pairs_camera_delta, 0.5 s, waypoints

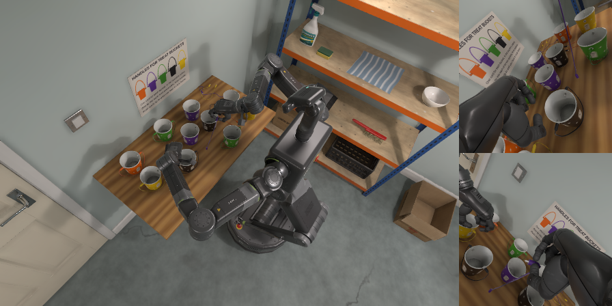R -63 -162 1237, -36 40 84, -89 -42 -17, 0, tips 18 35 107, 20 55 108, 6 46 62, -10 43 56, -22 41 51. L -248 13 1293, -6 36 93, -4 93 -36, 11, tips 18 -29 107, 17 -65 108, 6 -44 74, -10 -40 66, -22 -39 60. Base. Camera 2143, 7 -52 -85

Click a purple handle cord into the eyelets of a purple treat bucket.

R: position x=+0 y=+0 z=+0 grip=-1 thumb thumb_x=+1 thumb_y=+8 thumb_z=-5 index index_x=+0 index_y=-7 index_z=-5 middle middle_x=+0 middle_y=+0 middle_z=+0 ring ring_x=+0 ring_y=+0 ring_z=+0 little little_x=+0 little_y=+0 little_z=+1 | L: position x=+0 y=+0 z=+0 grip=+1 thumb thumb_x=+0 thumb_y=+0 thumb_z=+0 index index_x=+0 index_y=+1 index_z=+0 middle middle_x=+0 middle_y=+0 middle_z=+0 ring ring_x=+0 ring_y=+0 ring_z=-1 little little_x=+0 little_y=+0 little_z=+0 | base forward=+0 left=+0 turn_left=+0.0
